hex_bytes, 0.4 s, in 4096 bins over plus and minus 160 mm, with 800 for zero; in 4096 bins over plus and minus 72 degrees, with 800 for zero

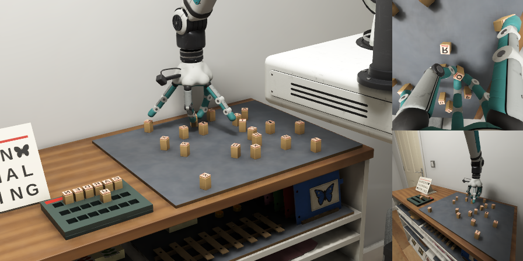R -27 542 1507, 0 100 0, 28 0 96, 17, tips 0 -16 147, 108 -35 133, 11 14 147, -9 12 147, -111 -36 131. Base. Camera 1444, -2 36 93, 100 4 0

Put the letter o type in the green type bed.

8406336988008017F8EB9800800800800800800800800800800800800800800800800800800
